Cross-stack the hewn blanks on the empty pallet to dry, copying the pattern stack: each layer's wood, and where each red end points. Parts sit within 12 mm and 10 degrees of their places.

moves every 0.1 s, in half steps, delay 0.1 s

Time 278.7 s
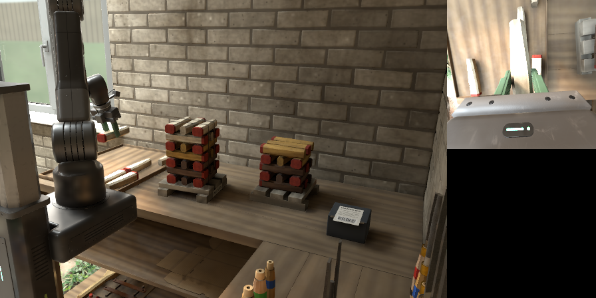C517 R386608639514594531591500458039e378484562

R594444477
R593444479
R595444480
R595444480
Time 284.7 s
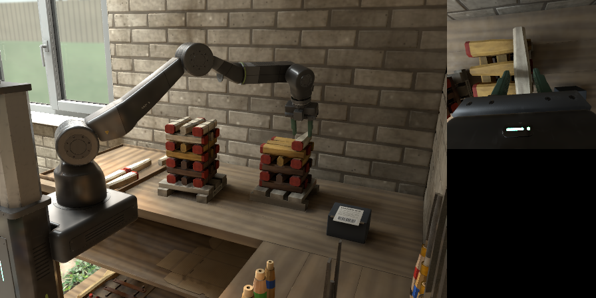C517 R573593596515594531590500456047e476524555

R424468483
R404488477497500501500
R395504473
R394516475
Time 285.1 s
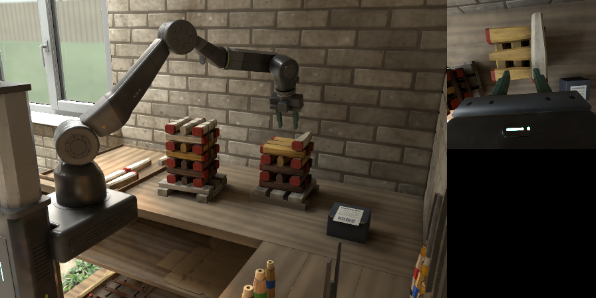C517 R557588592515594529590499456047e464507552

R393520477499498502500
R394522475496498503500
R394522475
R393522477
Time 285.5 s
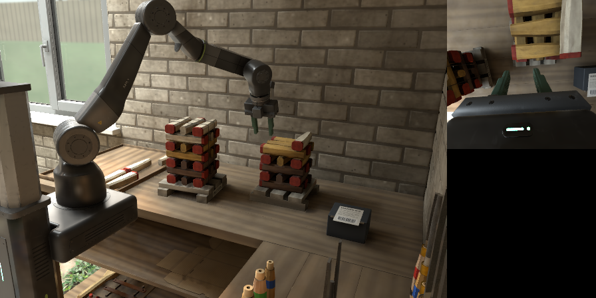C517 R534593587514595528590499456047e449494547

R393524477497500501500
R395524477496500503500
R395524477
R394526479
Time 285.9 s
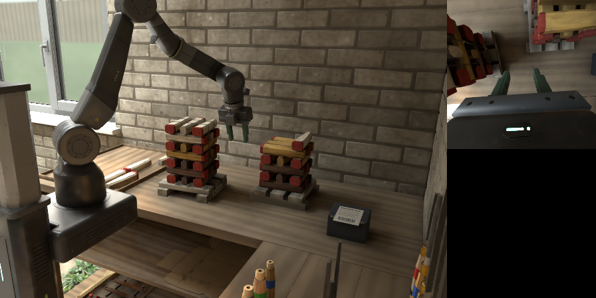C517 R511598582513595527590500456047e435485543

R394526484497498501500
R395526491496498503500
R394526497
R394528506
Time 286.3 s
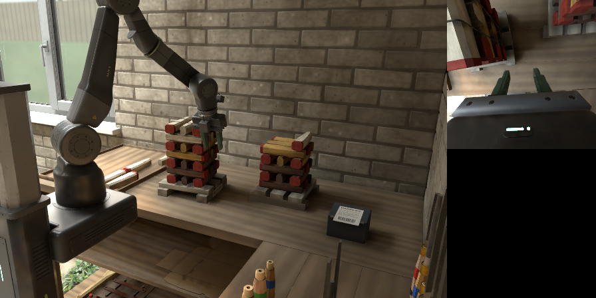C517 R488604579512596525590500457047e424480540

R395528513497500501500
R397530523
R401532529
R404534533499498502500
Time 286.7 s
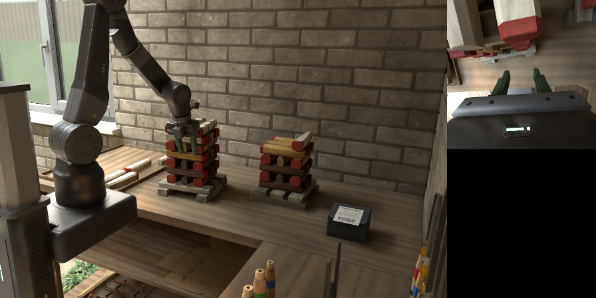C517 R466611583512596524590499457047e414478541

R403534535498498504500
R404534537
R405534540499500502500
R406534541497500501500
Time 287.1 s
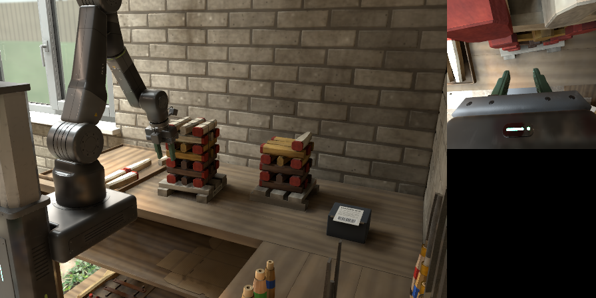C517 R445619590511597523591500457047e408479548

R408534542
R412534544499500502500
R415534545
R419534547499498502500
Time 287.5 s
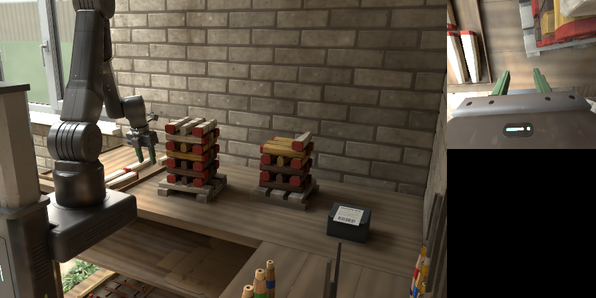C517 R425626600511597521590499457047e401482561

R421534548499498502500e478528558
R421536552e475532559
R420538559499500502500e456536558
R421536566e437536556
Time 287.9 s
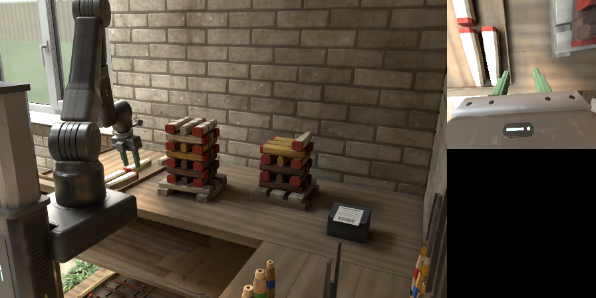C517 R407634610510598519591499458047e394488573

R421534566499500502500e431536549
R423534562
R423532560499498502500
R437528551
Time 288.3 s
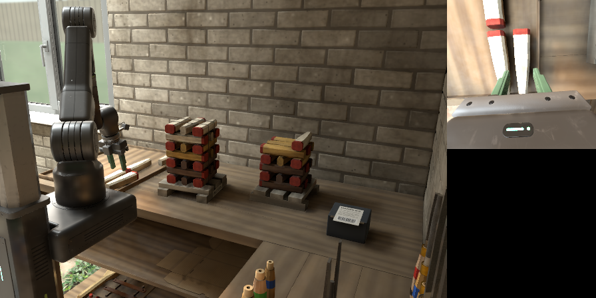C517 R390641625510598518591499458047e379497584

R453520537499500502500
R474510521
hold
hold
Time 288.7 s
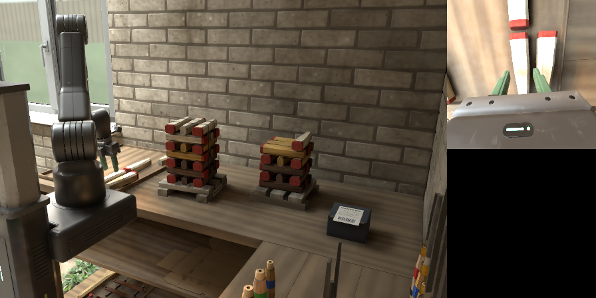C517 R381645632509598518591499458047e371502589

R501498498
hold
R501500498
R504500497
hold
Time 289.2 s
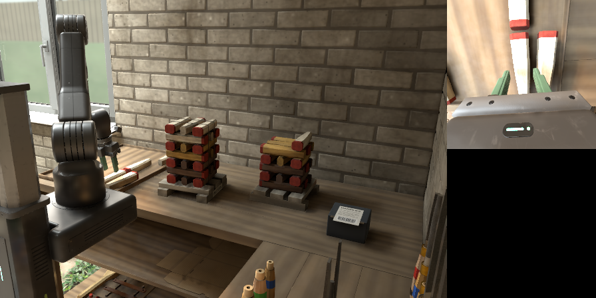C517 R381646632509598518591500458047e371503589

R504498497
hold
hold
R502516501
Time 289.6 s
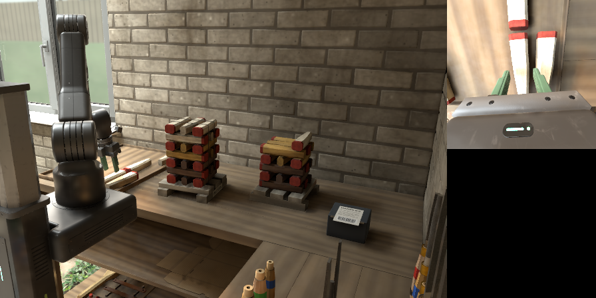C517 R381646632509598518591500458047e371503589

R504534506
R507542508
R507542508
R505532504
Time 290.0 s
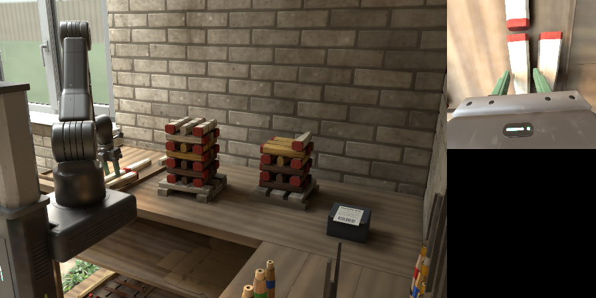C517 R382653634509598518591499458047e371508594

R500518500
R501506498
hold
hold
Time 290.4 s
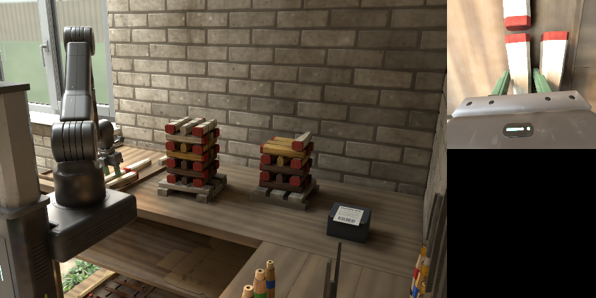C517 R382657634509598518591499458047e373512598

R499498497500500500479
hold
R501498498
hold
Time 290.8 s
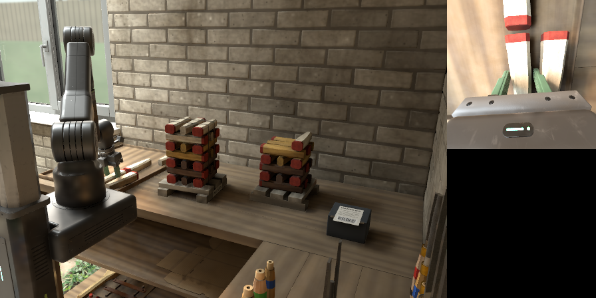C517 R382657634509598518591499458039e372512598

hold
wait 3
R501478498
R503452499
R506424496
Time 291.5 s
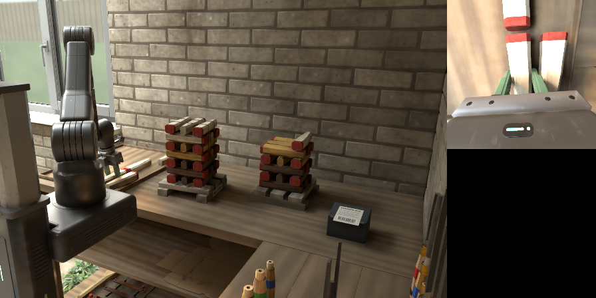C517 R382655634509598518591500458039e372511597

R511406496
R528398494
R546400493
R559406493
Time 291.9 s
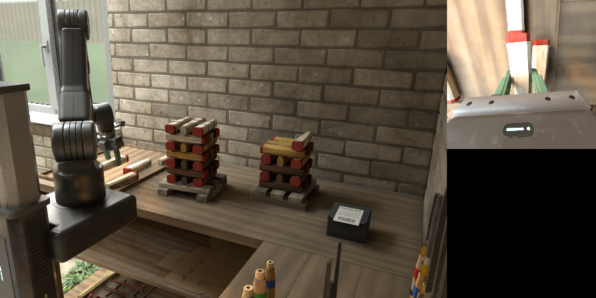C517 R385637634509598518591500458039e375497583

R568410493
R573414491
R575416492500502500500
R575418492
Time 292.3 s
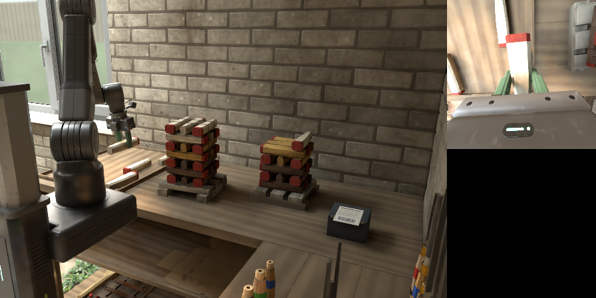C517 R399617633508598518591500458039e386485568

R578420491
R578420491
R580422491
R580424491
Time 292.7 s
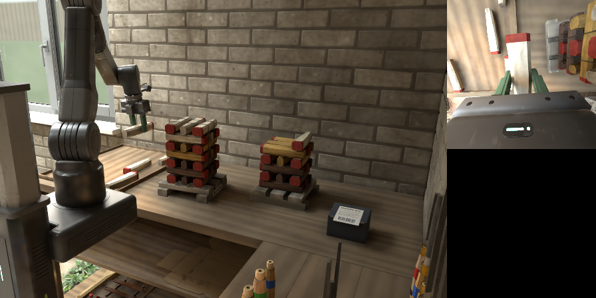C517 R416599631508598518591500458039e393479555

R582428491
R588432490
R593440488
R599456484501502498500
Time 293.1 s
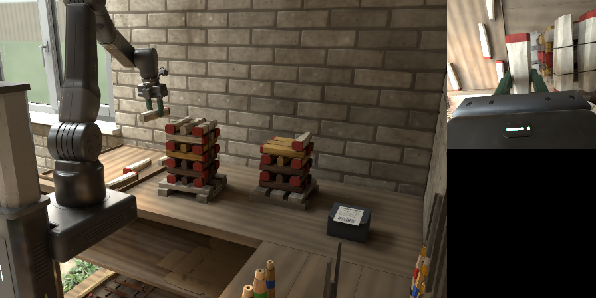C517 R434584629508598518591500458039e398477547

R603472481
R605484481
R607492481
R608498480
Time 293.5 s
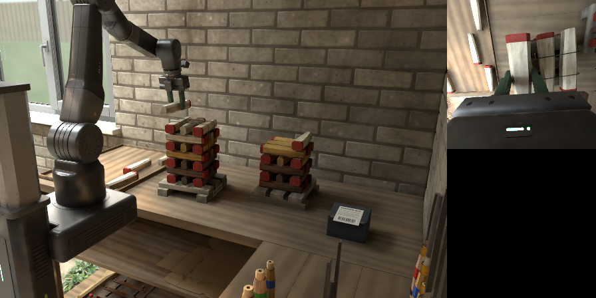C517 R457577626508598518590500457039e405478547

R608500480
R608502480
R606504479
R606506479
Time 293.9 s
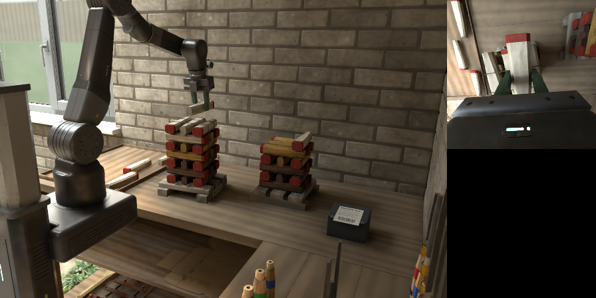C517 R481577622508598518590500457039e416481552

R606508479
R605512481500502500500
R604514480
R604516480
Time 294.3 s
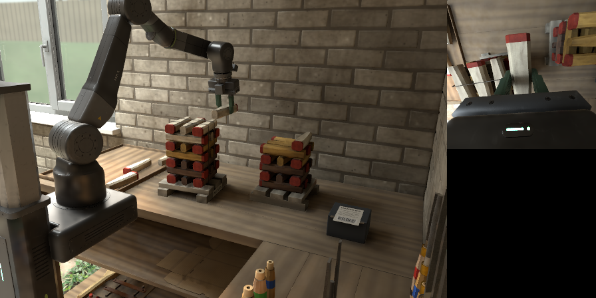C517 R505579618508598518590501457039e430488557

R604518480
R604520480
R604520480499502497500
R604518480
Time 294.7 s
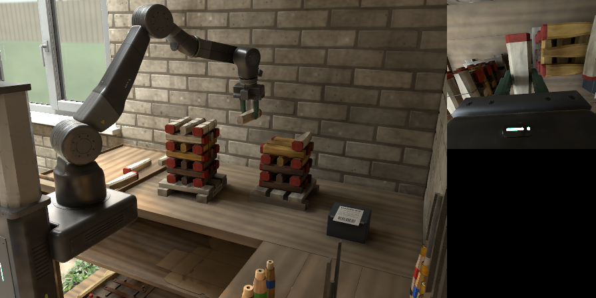C517 R529584614508598518590501457039e446498561

R603518481
R600520482
R593520483
R572514484
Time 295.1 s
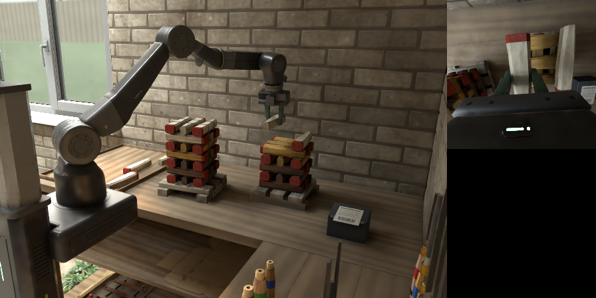C517 R552589610508598517590500456039e463513564

R550508489
R523500494
hold
hold
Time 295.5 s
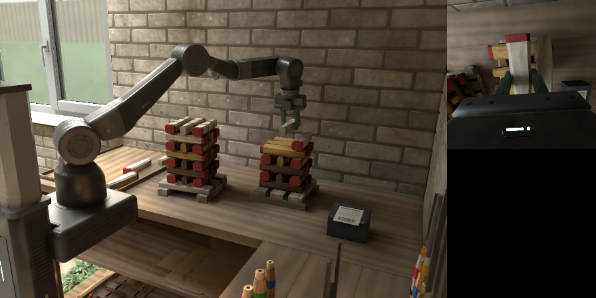C517 R564592607509598517590500456039e472525565

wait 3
R496496500
hold
R496496500
hold
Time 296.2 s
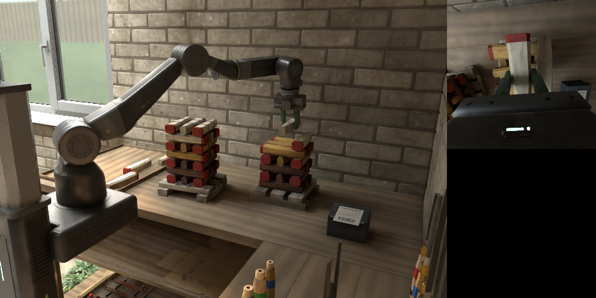C517 R564591608509598517590500456039e472525565

hold
R496516498
R496536498
R496546498
R496542498
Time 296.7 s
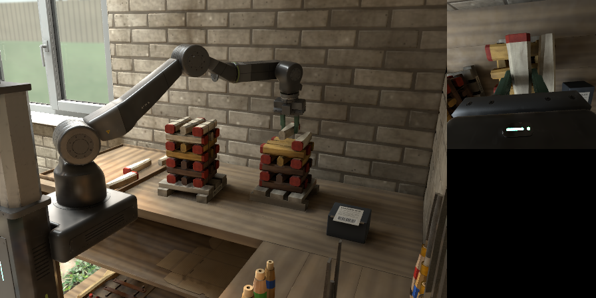C517 R564597608509598517590500456039e472525565

R496532498
R496518498500500500510
R496506498500500500508
hold
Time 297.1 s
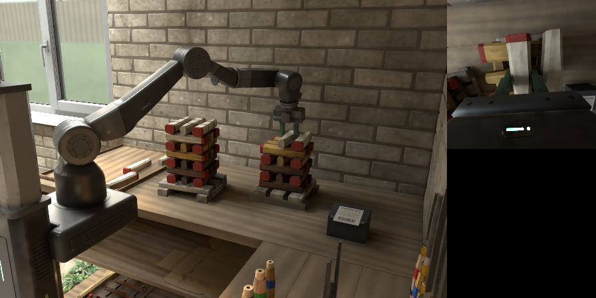C517 R564603607509598517590500456039e473527565

hold
hold
hold
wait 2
R497478501
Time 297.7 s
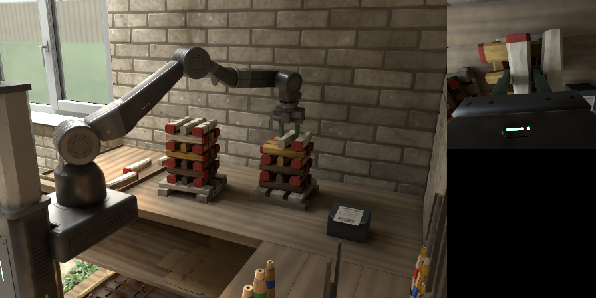C517 R564603607509598517590500456047e473527565

R496454500
R488432501
R477424506
R449432517
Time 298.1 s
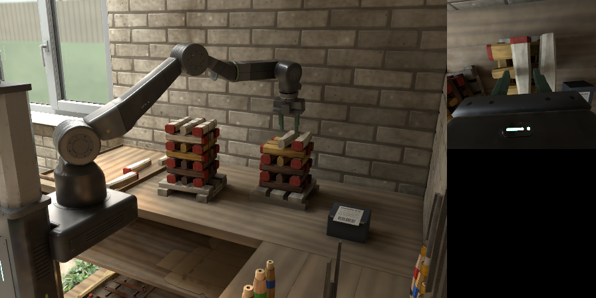C517 R563593608509598517590500456047e471524565

R424448527497500501500
R406462532496500503500
R400476536
R397482536497500501500
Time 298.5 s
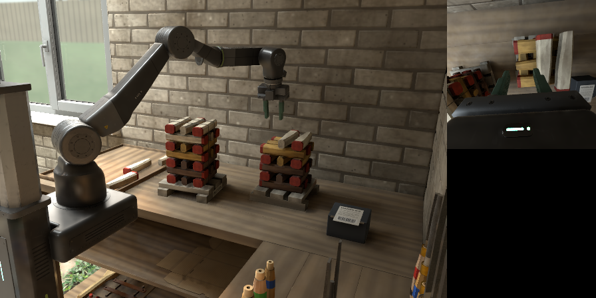C517 R546583614508598516590500456047e460512565

R397486536497500501500
R397490536496500503500
R397490536
R396490538497500501500
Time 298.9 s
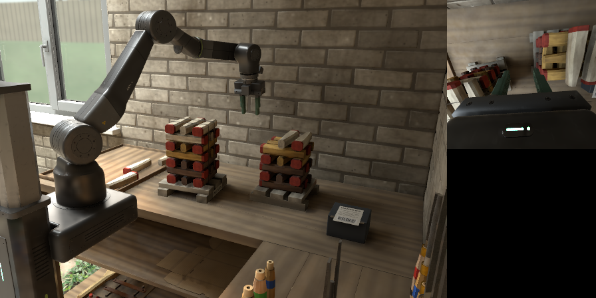C517 R524581622507599514590500456047e446500566

R395492537497500501500
R396494536496500503500
R397494536
R399492537499500502500
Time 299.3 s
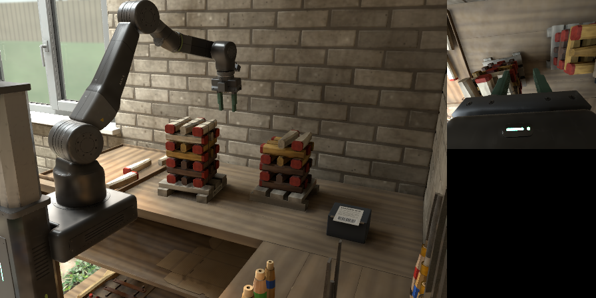C517 R501579631506599511590499455047e432493566

R397492536499500502500
R397494536496500503500
R397496536
R397500536496500503500
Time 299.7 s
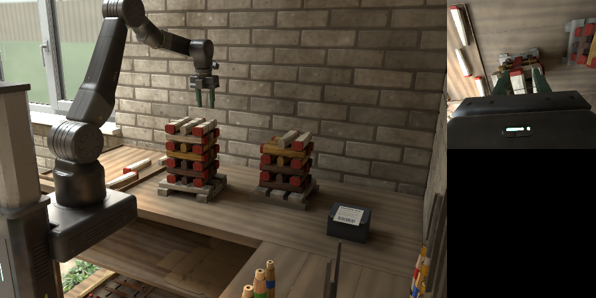C517 R479578639505599509589499455047e421489566

R397500536
R399506537
R400512536499500502500
R405528534496500503500
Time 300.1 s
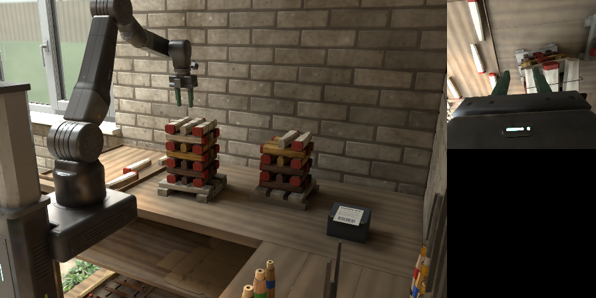C517 R457579647505600508589499455047e411487568

R410542534
R418558531499500502500
R426570524498500504500
R433578523496500503500
